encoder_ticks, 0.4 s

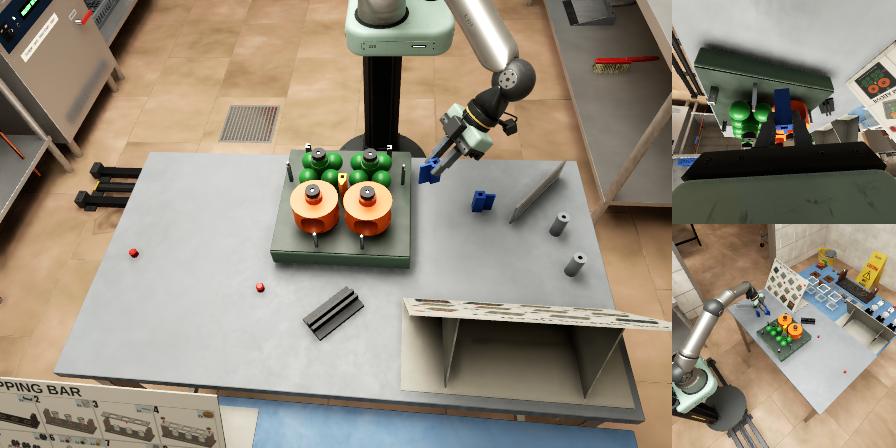R joints -13 54 20 66 -57 75 116, 699 139 168, 25 -57 -78, 92 39 1, 21. Torso joints 578. Base. Camera 1370 47 912, -56 -11 -82, -10 99 -7
1896,2658,2272,2801,1398,2896,3363,21,578,0,0,2048

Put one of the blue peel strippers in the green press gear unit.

1927,2641,2234,2788,1498,3016,3477,12,578,0,0,2048
